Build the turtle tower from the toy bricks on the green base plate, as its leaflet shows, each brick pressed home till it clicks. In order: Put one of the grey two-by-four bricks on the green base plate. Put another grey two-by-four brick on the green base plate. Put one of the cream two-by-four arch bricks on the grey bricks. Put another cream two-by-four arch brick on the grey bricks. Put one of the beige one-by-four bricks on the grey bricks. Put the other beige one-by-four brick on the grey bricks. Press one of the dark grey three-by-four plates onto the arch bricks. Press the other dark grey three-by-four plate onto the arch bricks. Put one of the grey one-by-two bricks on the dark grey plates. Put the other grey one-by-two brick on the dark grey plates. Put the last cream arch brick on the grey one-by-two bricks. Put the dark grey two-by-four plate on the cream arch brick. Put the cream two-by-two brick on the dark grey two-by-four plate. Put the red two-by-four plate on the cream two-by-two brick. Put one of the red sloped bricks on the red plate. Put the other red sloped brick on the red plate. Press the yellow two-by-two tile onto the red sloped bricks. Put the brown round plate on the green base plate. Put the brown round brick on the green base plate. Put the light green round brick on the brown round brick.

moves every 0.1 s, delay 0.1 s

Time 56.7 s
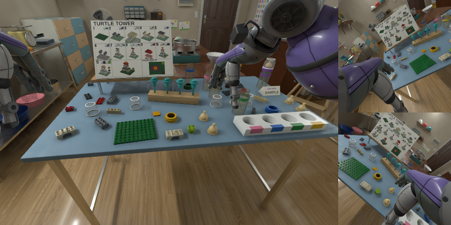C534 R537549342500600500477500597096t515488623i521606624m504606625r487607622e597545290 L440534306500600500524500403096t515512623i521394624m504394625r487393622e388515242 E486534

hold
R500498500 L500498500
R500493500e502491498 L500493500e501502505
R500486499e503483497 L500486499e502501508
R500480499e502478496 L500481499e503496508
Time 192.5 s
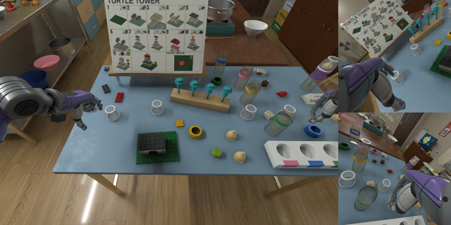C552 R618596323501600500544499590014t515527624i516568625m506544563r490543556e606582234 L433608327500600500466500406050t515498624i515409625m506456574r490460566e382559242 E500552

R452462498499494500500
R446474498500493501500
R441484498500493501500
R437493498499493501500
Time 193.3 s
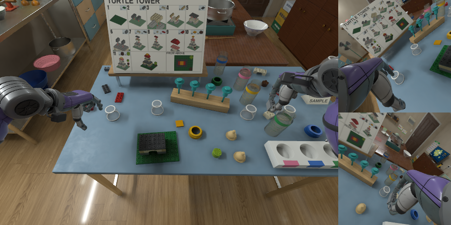C552 R568585321501600500526500596014t515527624i516568625m506544563r490543556e601581249 L433608327500600500466500406050t515498624i515409625m506456574r490460566e382559243 E500552

R438500496500493501500e497484532
R438501496500494501500e490486536
R437501496500494501500e485484539
R437504495499493501500e482482540
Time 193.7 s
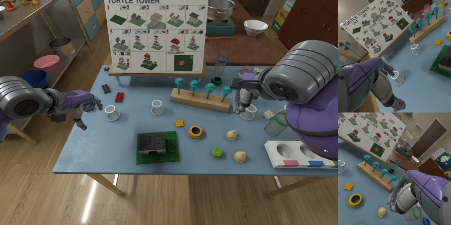C552 R545586320502600501519499598014t515527624i516568625m506544563r490543556e598575264 L433608327500600500466500406050t515498624i515409625m506456574r490460566e382559242 E500552

R438508494499493501500t503518495m500501500e474488537
R440515493500493501500e465502529
R441520493500493501500e459513520
R445527493500493500500e460518512
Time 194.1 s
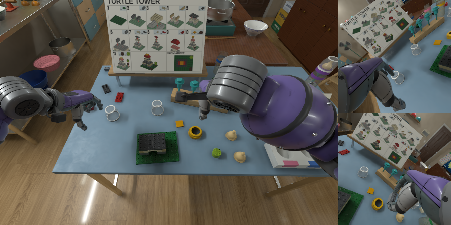C552 R520592317501600500509500600015t516527624i516568625m506545563r490543556e584574277 L434608327500600500466500406050t515498624i515409625m506456574r490460566e382559242 E500552

R447531492500493500500e462518506
R449535491500494501500e465518501
R452535491500494501500e467516499
R461532492500494500500
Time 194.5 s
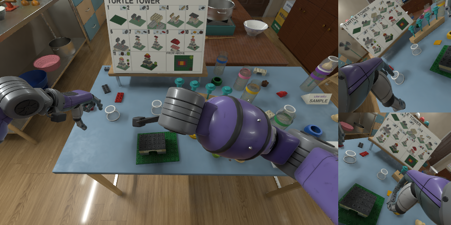C552 R498606314502600500500500600015t516527624i516568625m506545563r490543556e569581279 L433608327500600500466500406050t515498624i515409625m506456574r490460566e382559242 E500552

R474526494501496500500
R487520497501498501500
R496515499
R500508500
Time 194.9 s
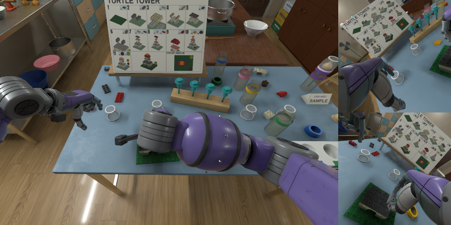C552 R491615312502600501496500600015t516527624i516568625m506545563r490543556e564585277 L433608327500600500466500406050t515498624i515409625m506456574r490460566e382559242 E500552

R501502500
R501500500
hold
R500501500
R500505500500499499500
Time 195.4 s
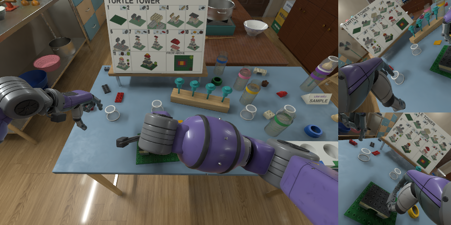C552 R491615312501600501496499600015t516527624i516568625m506545563r490543556e565585276 L433608327500600500466500406050t515498624i515409625m506456574r490460566e382559242 E500552

R500510500500497499500
R500511500
R500510500
R500507500
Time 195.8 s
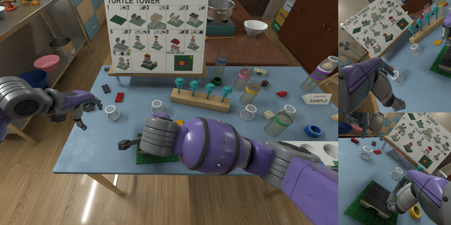C552 R491619312502600501493499600015t516527624i516568625m506545563r490543556e565586275 L433608327500600500466500406050t515498624i515409625m506456574r490460566e382559242 E500552

R500506500
R500504500500500499500
hold
hold
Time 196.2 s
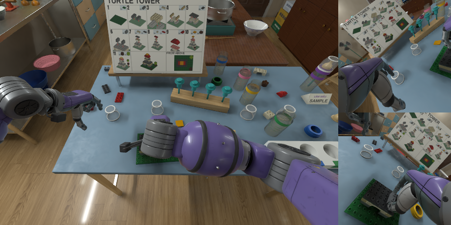C552 R491621312503600501493499600015t516527624i516568625m506545563r490543556e565587275 L433608327500600500466500406050t515498624i515409625m506456574r490460566e382559243 E500552

R501500501499500501500
R502500502499500502500
R501501502
R500502500
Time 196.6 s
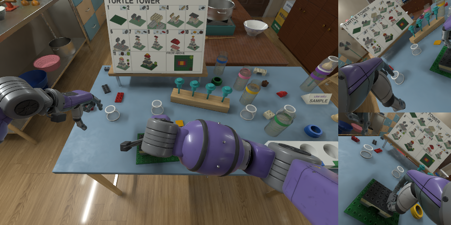C552 R491621313501600500493500600015t516527624i516568625m506545563r490543556e566587274 L433608327500600500466500406050t515498624i515409625m506456574r490460566e382559242 E500552

hold
hold
R500504500
R500506500
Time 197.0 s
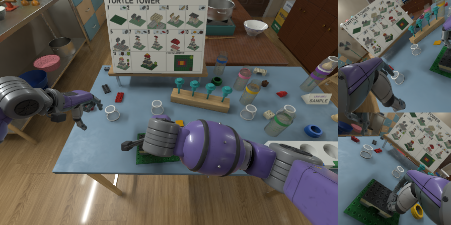C552 R491621313501600500493500600015t516527624i516568625m506545563r490543556e566587274 L433608327500600500466500406050t515498624i515409625m506456574r490460566e382559242 E500552

R500507499e502499500
R500507499
hold
hold
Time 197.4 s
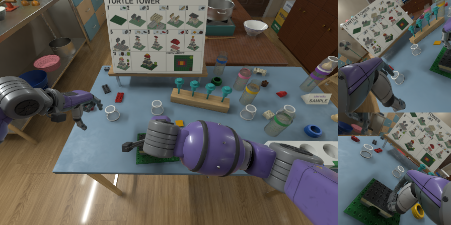C552 R491622313501600501493499600015t516527624i516568625m506545563r490543556e566586275 L433608327500600500466500406050t515498624i515409625m506456574r490460566e382559243 E500552

R500504500
R500502500
R500501500
hold
R500502500
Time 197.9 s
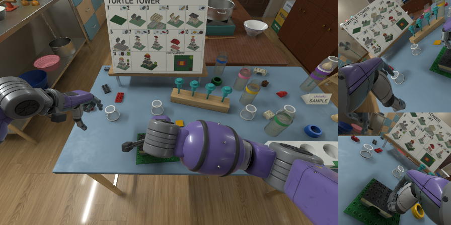C552 R491622313501600500493500600015t516527624i516568625m506545563r490543556e566586275 L433608327500600500466500406050t515498624i515409625m506456574r490460566e382559243 E500552

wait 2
Le503509498
Le507518496
Le510524495
Le512525495
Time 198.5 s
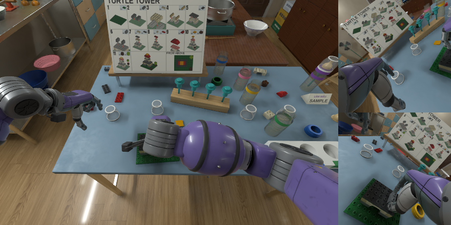C552 R491622313501600500493500600015t516527624i516568625m506545563r490543556e566586275 L433608327501600500466500406050t515498624i515409625m506456574r490460566e384565241 E500552

Le514525496
hold
hold
hold
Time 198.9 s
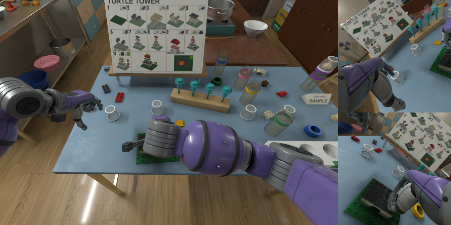C552 R491622313501600500493500600015t516527624i516568625m506545563r490543556e566586275 L433608327501600500466501406050t515498624i515409625m506456574r490460566e387571240 E500552

R500501500t502514496i501486496 L489499500501503502500t500496500i500502500
R500500500t500505499i500495499 L476498500502506504500t500490500i500508500
Rt500499500i500501500 L460498499503511506500t500486500i500512500
R500498500t500499500 L448497499503514508500i500512500e482470484
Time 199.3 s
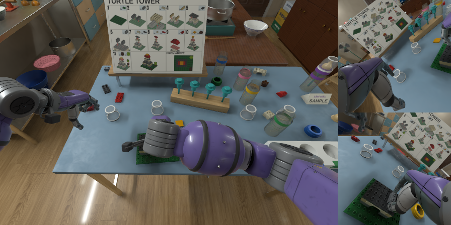C552 R491622313501600500493500600016t516526624i516568625m506545563r490543556e566586275 L427608327497600502460501408042t515492624i515414626m506456574r490460566e383565237 E500552

R500490500t500498500i500502500 L440496499505516509500t500496500i500503500
R503480501500498500500t500498500i500502500 L439496499506516509500t500501500i500501500
R518474504500492500500t500494500i500505500m500499502r500499502 L437496498506517510500t500501500i500502500
R536474508500486500500m500499505r500499505 L436496498506517510500t501493500i501510499m500500499r500500499e494483490
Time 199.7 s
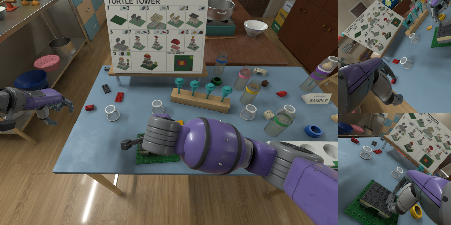C552 R492616313501600500491500600020t516524624i516571625m506545563r490543556e570584276 L402606327486598512441501420032t515486624i515421626m506456574r490460566e377551230 E500552

R548474511500482500500t499495500i499503500m500500506r500497507 L436496498507517509500t500499500i500502500m500500501r500500501e499499493
R552475512499480500500t499498500m500500506r500498507 L437497498508517508500t500495500i500504500m500501500r500501500
R552476512499480500500i499501500m500500506r500499505e561462483 L438497497508517508500t499501500i499496500m500500501r500500501
R552476512499480501500m500499505r500500503e557459478 L440497498508516507500t500501500
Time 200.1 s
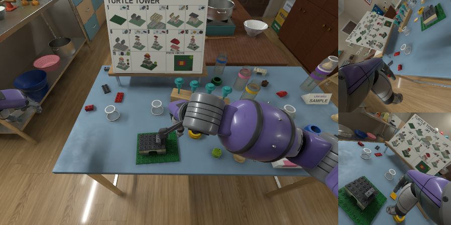C552 R512605317501600500465500594026t515518625i515575625m506545570r490540563e594571272 L374604326479594527423501437026t515482624i515426625m506457574r490460566e377553229 E500552

R554475513500480501500r500500502e551458474 L449497498507514506500
R554477513500481501500 L463499499505510505500
R554477513499481500500 L479499500
R550478512499482500500 L494500500500502502500
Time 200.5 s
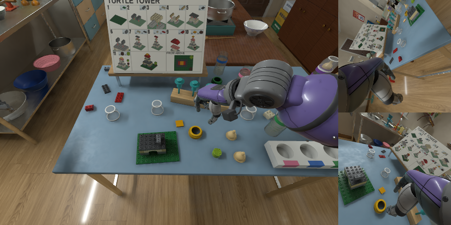C552 R535595322501600500440500580027t515518625i515575626m506544574r490540566e613554261 L355602326479589540413501451029t515483624i515423625m506456575r490460566e379555236 E500552

R541481510500485501500
R530487507500488501500
R517492504
hold
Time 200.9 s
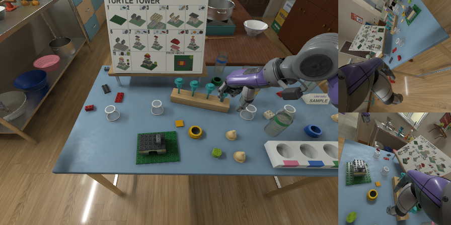C552 R550588326500600501425499566027t515518625i515575626m506544574r490540566e618548255 L354602326478589540412500452029t515483624i515423625m506456575r490460566e379555236 E500552

hold
hold
hold
B501500499
B508501491
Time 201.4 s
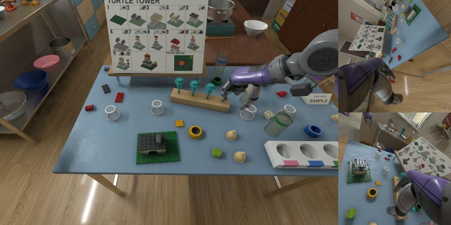C552 R551588326500600500425500566027t515518625i515575626m506544574r490540566e618548256 L354602326478589540412499452029t515483624i515423625m506456575r490460566e379555236 E500552

B520503477
B535504461
B548505449
L500502503 B557506439
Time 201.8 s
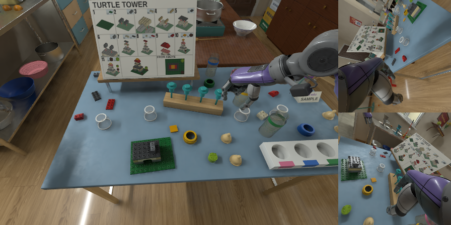C552 R551588326500600501425500566027t515518625i515575626m506544574r490540566e618548256 L355602326478589540412500452029t515484624i515423625m506456575r490460566e379555237 E500552

B560506435
B560506434
B554505441
R501500499 B545505450
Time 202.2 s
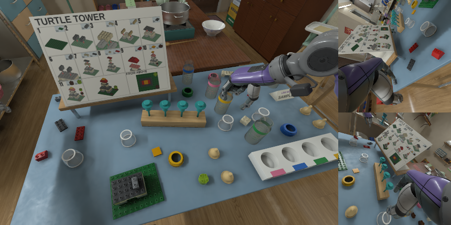C552 R551588326500600500425500566027t515518625i515575626m506544574r490540566e618548255 L355603326478589539412499452029t515484624i515423625m506456575r490460566e379555236 E500552

B531503465
B517502480
hold
hold
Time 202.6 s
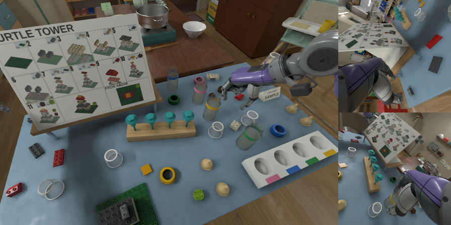C552 R551588326500600500425500566027t515518625i515575626m506544574r490540566e618548255 L354603326478589539412499452029t515484624i515423625m506456575r490460566e379555235 E500552

hold
hold
hold
hold
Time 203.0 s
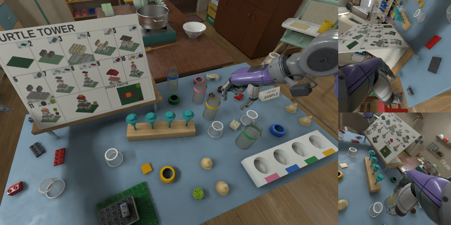C552 R551588326500600500425500566027t515518625i515575626m506544574r490540566e618548255 L354603326478589540412499452029t515484624i515423625m506456575r490460566e379555236 E500552

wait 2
R500499500 L500499500
Re500502501 Le499501499
Re501505501 L500499500e498503499
Re501508502 Le497504498
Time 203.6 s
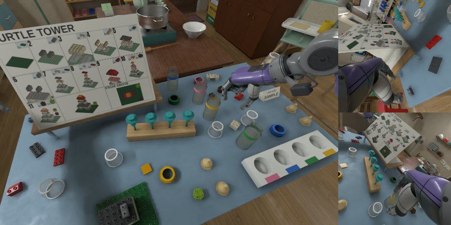C552 R551587325500600500425500566027t515518625i515575626m506544574r490540566e618548255 L354601326478589540412499452029t515484624i515423625m506456575r490460566e379555235 E500552

Re501509503 Le497505498
Re501510503 Le497506498
R500499500e501511504 Le497507498
Re501513505 Le496507498
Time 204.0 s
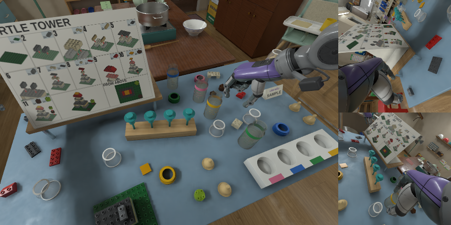C552 R551581324500600500425500566027t515518625i515575626m506544574r490540566e618547255 L354596324478589539412499452029t515484624i515423625m506456575r490460566e377552233 E500552

R500499500e501515505 L500499500e496508498
Re500515506 Le497509499
Re500515506 Le497510499
Re500516506 Le498512500
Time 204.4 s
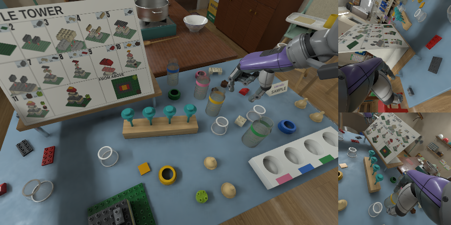C552 R551571321500600500425500566027t515518625i515575626m506544574r490540566e618543254 L354586321478589540412499452029t515484624i515423625m506456575r490460566e376546230 E500552

Re499516506 Le498512500
Re499515507 Le498511501
Re499515507 Le498512501
Re499515507 Le499513502
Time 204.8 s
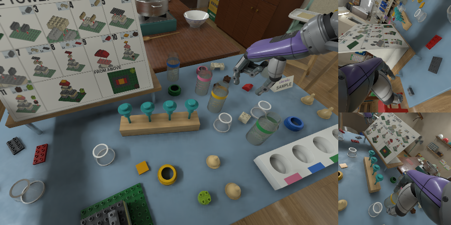C552 R551563319500600500425500566027t515518625i515575626m506544574r490540566e618541255 L354577320478589540412499452029t515484624i515423625m506456575r490460566e375542228 E500552

Re499514507 L500500500e499513502
Re499514508 Le499513502
R500501500e498515509 L500501500e499514503
Re498516509 Le499515503
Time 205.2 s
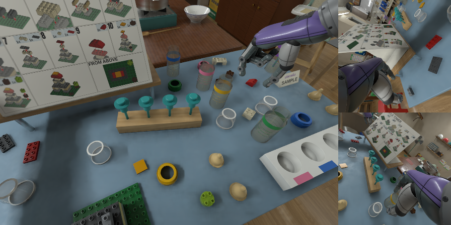C552 R551555318500600500425500566027t515518625i515575626m506544574r490540566e618540257 L354570318478589540412499452029t515484624i515423625m506456575r490460566e375541227 E500552

Re498514509 Le499513503
Re498511507 Le499510503
Re498509506 L500501500e500508502
R500501500e499507504 Le500506502
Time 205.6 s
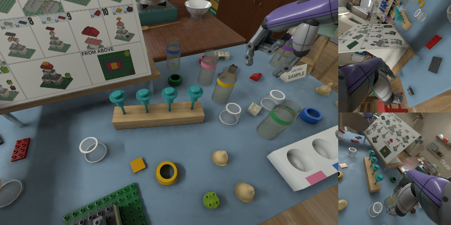C552 R551548316500600500425500566027t515518625i515575626m506544574r490540566e617537258 L354562316478589540412500452029t515484624i515423625m506456575r490460566e374538227 E500552

Re499505503
L500501500
hold
hold
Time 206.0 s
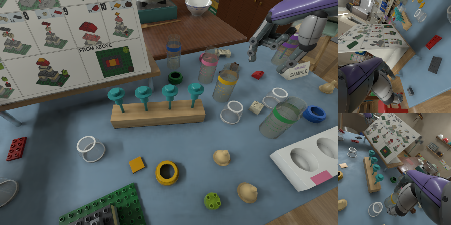C552 R551546315500600500425500566027t515518625i515575626m506544574r490540566e617536258 L354561316478589540412499452029t515484624i515423625m506456575r490460566e374537226 E500552

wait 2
Le501508503
Le502513505
Le502513507
Le502510506
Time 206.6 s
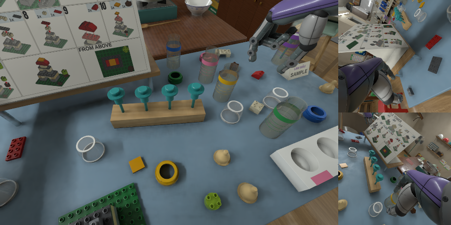C552 R551545315500600500425500566027t515518625i515575626m506544574r490540566e616536258 L354560316478589540412500452029t515484624i515423625m506456575r490460566e375540228 E500552

Le502510506
hold
hold
hold
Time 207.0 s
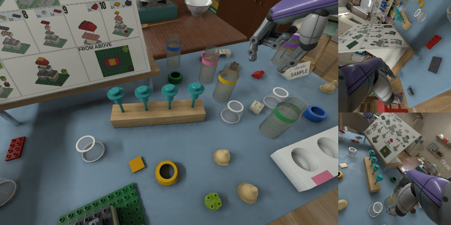C552 R551545315500600500425500566027t515518625i515575626m506544574r490540566e616536258 L354560316478589540412500452029t515484624i515423625m506456575r490460566e375542230 E500552

L495507508501501500500
L489514516501502501500
L485518518502502501500
L484517518502502501500
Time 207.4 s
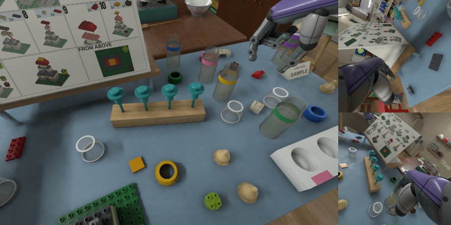C552 R551545315500600500425500566027t515518625i515575626m506544574r490540566e616536258 L352564320478589541411499454029t515484624i515423625m506456575r490460566e375539233 E500552

L485518520502503501500e511515537
L487520520502503501500e514515538
L490529516502503501500e513513531
L493532511
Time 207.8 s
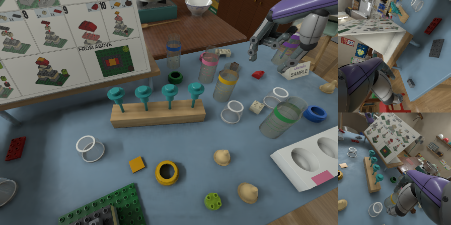C552 R551545315500600500425500566027t515518625i515575626m506544574r490540566e616536258 L345574328480587545409501458029t515484624i515423625m506456575r490460566e380544248 E500552

L496528506
L498519502500500501500
hold
L500502500
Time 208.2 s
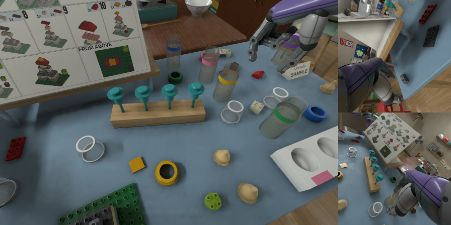C552 R551545315500600500425500566027t515518625i515575626m506544574r490540566e617536258 L344583330479587545409500459029t515484624i515423625m506456575r490460566e382547251 E500552

L500500500
hold
L502503501
L508509504
L514515508
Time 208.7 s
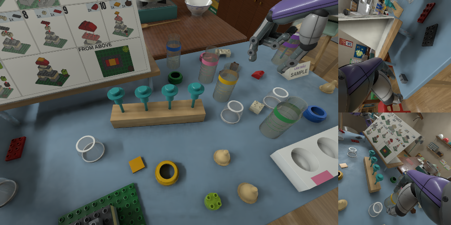C552 R551545315500600500425500566027t515518625i515575626m506544574r490540566e616536258 L345583330479587545409500459029t515484624i515423625m506456575r490460566e382548250 E500552

L517516510
L515515509t500495500i500504500
L509514505
L503512502t500495500i500504500
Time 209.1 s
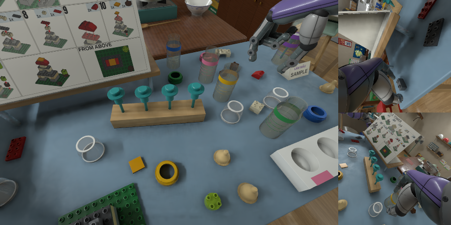C552 R551545315500600500425500566027t515518625i515575626m506544574r490540566e616536258 L351590334479587545409500459026t515482624i515425625m506456575r490460566e383553249 E500552

L500506501t500496500i500504500
L500502500t500497500i500504500
L500501499t500497500i500504500
L500500499t500496500i500504500
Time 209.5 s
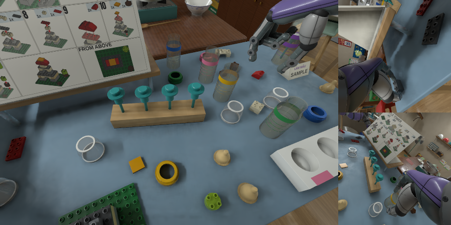C552 R551545315500600500425500566027t515518625i515575626m506544574r490540566e616536258 L352592334479587545409500459019t515477624i515429625m506456575r490460566e383554249 E500552

L500497500i500504500
L499493500t500496500i500504500
L498489500t500496499i501505499m500500499r500500499
L494487498t501489497i502512497m500500497r500500497
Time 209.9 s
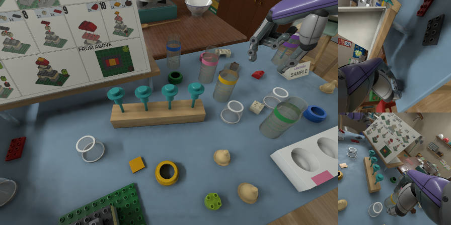C552 R551545315500600500425500566027t515518625i515575626m506544574r490540566e616536258 L351590334479587545409500459016t515475625i515431626m506456575r490460566e383553249 E500552

L487487494t501482495i502518495
L482488491m500500497r500500497
L483488492t501482495i502518495m500500497r500500497
L488489495m500500497
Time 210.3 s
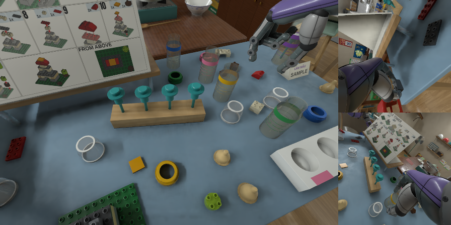C552 R551545315500600500425500566027t515518625i515575626m506544574r490540566e616536258 L346585331479587546409500459014t515474624i515433625m506456571r490460563e382547252 E500552

L494495497m500500497r500500497
Lm500500497r500500497
L500500500
Lm500500497r500499497
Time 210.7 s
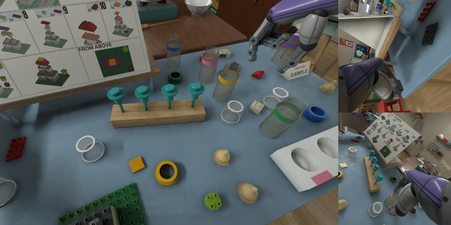C552 R551545315500600500425500566027t515518625i515575626m506544574r490540566e617536258 L344583330479587545409500459014t515474624i515433625m506456567r490460559e382546253 E500552

L502496499500499500500
L508487497500496500500m500500497
R500500500 L514479494500493500500m500499498r500499499
L519475493500492500500
